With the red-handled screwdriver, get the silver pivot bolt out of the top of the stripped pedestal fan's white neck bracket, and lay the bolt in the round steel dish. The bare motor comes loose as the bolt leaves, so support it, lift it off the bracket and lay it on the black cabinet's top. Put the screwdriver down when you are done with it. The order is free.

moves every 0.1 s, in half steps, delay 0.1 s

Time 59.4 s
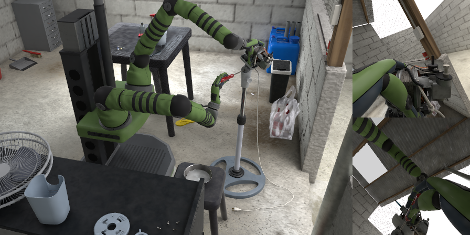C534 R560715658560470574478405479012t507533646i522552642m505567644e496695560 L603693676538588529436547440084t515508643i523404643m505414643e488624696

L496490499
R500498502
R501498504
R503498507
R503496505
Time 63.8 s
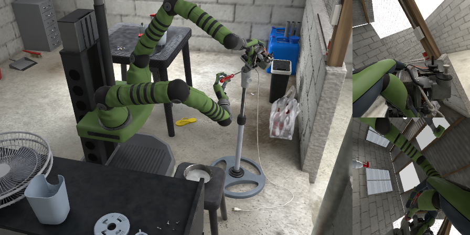C534 R562717657550486586438425524012t508534646i522552643m506568643e494679565 L603693676538588529436547440084t515508643i523404643m505414643e488624696

R503496505496500497500m500474488
R503496505491500492500
R503496505484500487500
R506496503473500477500m499475489
R506494503465500468500
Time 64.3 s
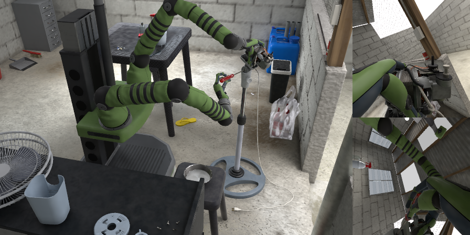C534 R562717656549489586435429528012t508534646i522552642m506568643e493676565 L603693676538588529436547440084t514508643i523404644m505414643e488624696

R506492501456500460500
R508490499450500455500m501473487
R508490499447500453500
R506490501445500453500
R506490503447500453500i500498499m499476489
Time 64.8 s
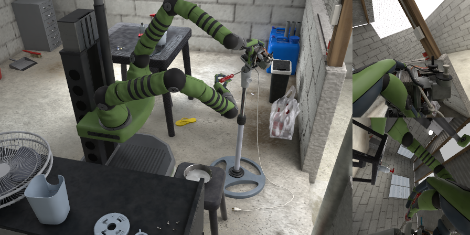C534 R563717656547503588418464545012t507534646i522552642m507568643e489662570 L603693676538588529436547439084t514508643i523404644m505414643e488624696

R506488503450500455500
R506490503457500463500i500499500m499473488
R504490503466500470500m500472487
R501494504479500482500
hold
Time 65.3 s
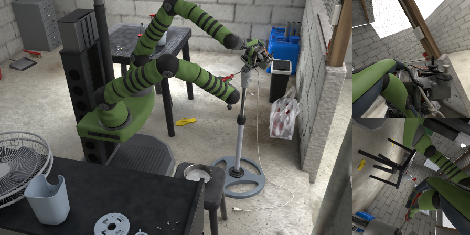C534 R564716655550516585414503551011t505534645i523551642m508569643e483650574 L603693676538588529436547439084t514508643i523404644m505414643e488624696

R501496506494500497500t502525497m498473487
hold
hold
R503494505486500488500
R503492505472500475500t504525497m497472487
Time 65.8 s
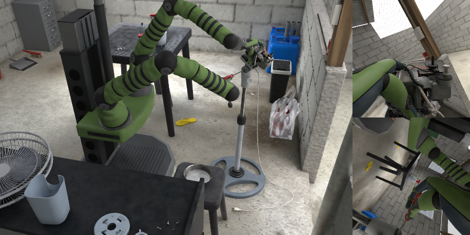C534 R564716655551518584414507551011t505534646i523551642m508569643e482649575 L603693676538588529436547439084t514508643i523404644m505414643e488624696

R501488506454500460500
R501488508442500448500
R499484508425500435500
R498484510415500425500
R496482512410500420500
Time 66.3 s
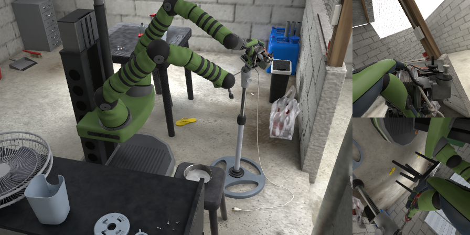C534 R564715654560529575425554539011t508533646i523551642m503568643e469632584 L603693676538588529436547439084t514508643i523404644m505414643e488624696

R496484512411500423500t499526495
R496484512424500433500
R498486512438500445500e442464580
R498490510449500455500e455476580
R498492510454500460500e456482596
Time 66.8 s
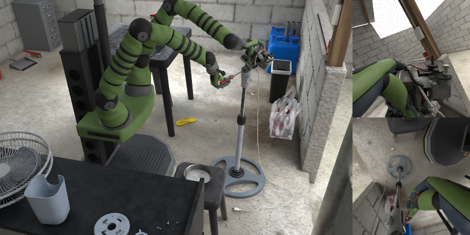C534 R564713654576532557465593495011t507533646i523551642m503568643e453620600 L603693676538588529436548439084t515508643i523404644m505414643e488625696

R496492512456500460500e452484622
R496494512454502460500
R496494512452502458500
R496494512452502456500
R496494510456500458500
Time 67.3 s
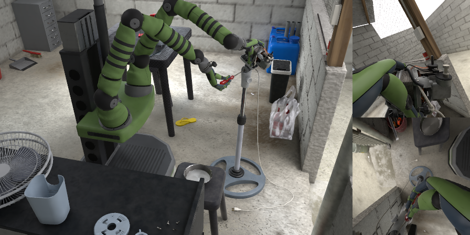C534 R564712655585525547493593463011t507533645i522551642m504568644e441618628 L603693676538588529436548439084t515508643i523404644m505414643e488625696

R496494510461500463500
R499494508468500473500e466538608
R499494506477502478500
R494496499
R485496492495500493500
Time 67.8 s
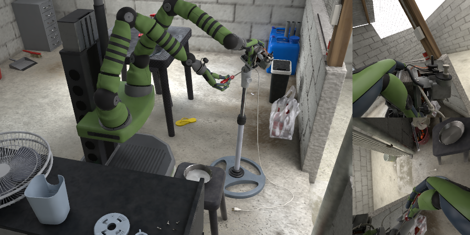C534 R563711655590517541512580441011t507534645i522551642m504568643e434625649 L603693676538588529436548439084t515508643i522404644m505414643e488625696

R480496487498500498500
R479498480500500500500
R484498483514500512500
R494498487530500527500
R500498488546500542500
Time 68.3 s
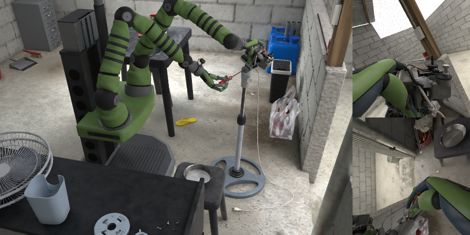C534 R560711653589517542512580442011t505533645i522550642m504568644e433622646 L603693676538588529436548439084t515508643i522404644m505414643e488625696

R504498490555500549500
R504496490558500552500 Lt502466502i500516501
R506496491562498555500
R503498492564498557500
R505500493565498559500 L496490499
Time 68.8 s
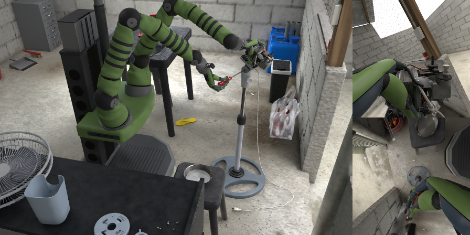C534 R561713651581530551476595482011t505533645i522550642m504568644e447617608 L603693676538588529436548439083t515508643i523405643m505414643e488625696

R503504494574498567500
R505506495585498575500
R503508494592498580500
R503510494596498582500t504526497
R500512498596498582500
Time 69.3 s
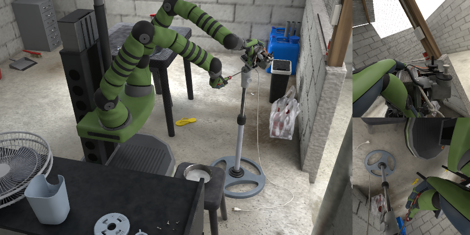C534 R561715651565534568435571527011t505533645i522550642m504568644e461625593 L603693676538588529437548439083t515508643i523405643m505414643e488624696

R498514500598500583500
R496514501598500583500
R495514503598500583500
R493512505598498583500
R491512509596500582500
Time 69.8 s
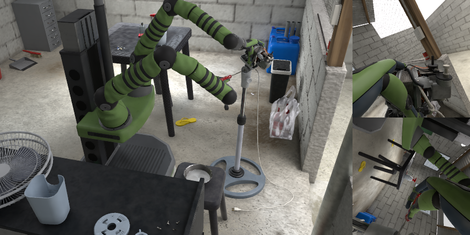C534 R560716653549510587416480550011t506533646i522550642m504568644e486654577 L603693676538588529437548439083t515508643i523405643m505414643e488624696

R488508510596500584500
R488506512596500584500
R488504512598500585500
R488502512598500585500
R486498512596500584500
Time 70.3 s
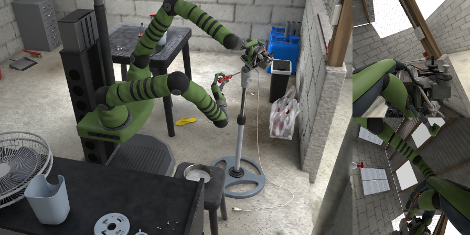C534 R558716655553480583453412508011t506533646i522550642m504568644e495679569 L603693676538588529437548439083t515508643i523405643m505414643e488624696

R486494512596500584500
R488490510594502582500
R490488511594502582500
R491486509592502584500
R491486507592500582500
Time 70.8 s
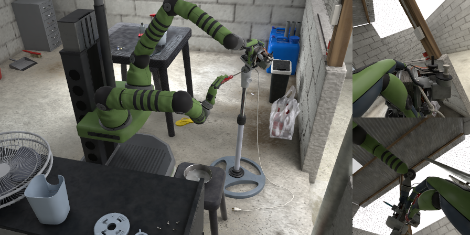C534 R557714656572467561512419442011t506533646i522550642m504568644e498699564 L603693676538588529437547439083t515508643i523405643m505414643e488624696

R493486505580500572500e496596485
R495488503562500555500e490610484
R500492502537500532500e488594484
R502494502e491566492
R503496505504500503500e496532499
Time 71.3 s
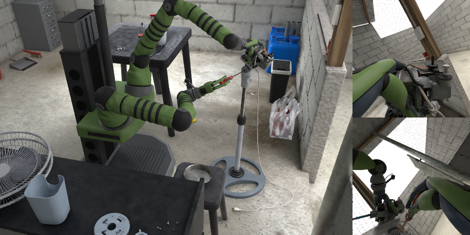C534 R558712655585475546538468413011t506533646i522550642m504568644e496719561 L603693676538588529437548439083t515508643i523405643m505414643e488624696

R503496505
hold
hold
hold
R497496506498500498500
R497492508496502497500
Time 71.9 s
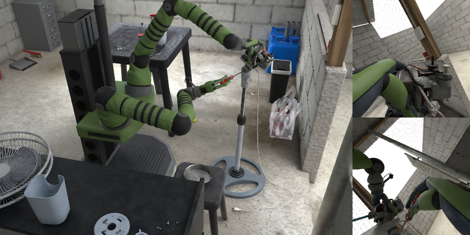C534 R559712656585476546538469413011t506533646i522550642m504568644e496720561 L603693676538588529437548439083t515508643i523405643m505414643e488625696

R498492510
R501494506
R503498505
R502498502
R500498502
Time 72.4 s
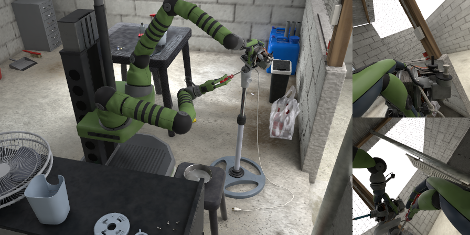C534 R559711658585475546537467413011t506533646i522550642m504568644e497720563 L603693676538588529437547439083t515508643i523405643m505414643e488625696

hold
Rt505526497m502473487
hold
hold
hold
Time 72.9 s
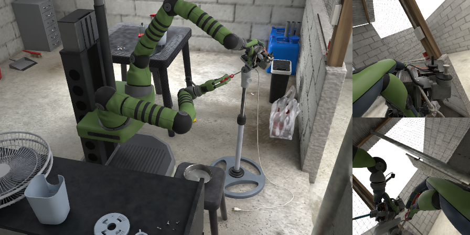C534 R559712658585476546537467413011t506533646i523550642m508568644e497720563 L603693676538588529437547439083t515508643i523405643m505414643e488625696

R498498498502500498500
R500498500
R504498503
R505498507
Rt506527496i499501500m497474487
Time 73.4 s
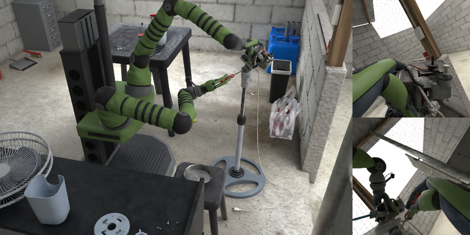C534 R560712658585475546537467413011t506533646i523550642m509568644e497720564 L603693676538588529437547439083t515508643i523405643m505414643e488625696

R501498504
hold
hold
R503498505
R505498505
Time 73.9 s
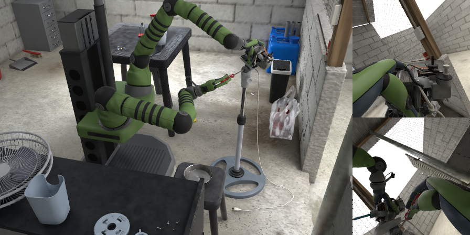C534 R560712658585474545537468413011t506534646i522550642m507568644e497720564 L603693676538588529437548439083t515508643i523405643m505414643e488625696

R505498505494500497500
R503498505489500492500 L496490497
R501502504479498482500 L494490497
R501504504468498473500e496488487
R503506505454498460500e494488485
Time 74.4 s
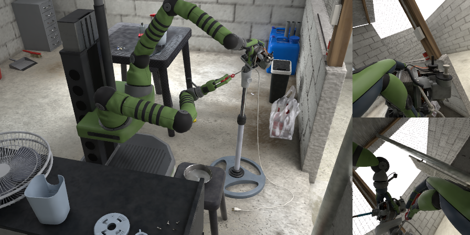C534 R560712659583472548533456417011t506534646i522551642m507568644e497718564 L603693676538588529437548439083t515508643i523405643m506414643e488624696

R504508503444500448500t507526497m498473487
R506512501428498434500
R506514499415498423500
R509512495406498418500t503526495i500498499
R511510494404498416500
